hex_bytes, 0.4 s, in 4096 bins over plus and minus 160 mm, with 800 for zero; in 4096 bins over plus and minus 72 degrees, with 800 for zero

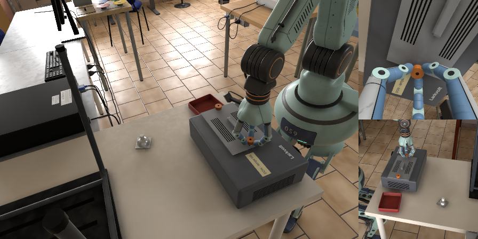R 169 533 508, 0 100 -1, 97 0 26, 18, tips 0 -19 146, 14 7 146, -14 8 146. Base. Camera 664, -6 65 76, 100 9 0

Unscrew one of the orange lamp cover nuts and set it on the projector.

7C77BF6F0805800989FA0800800800800800800800800800800800800
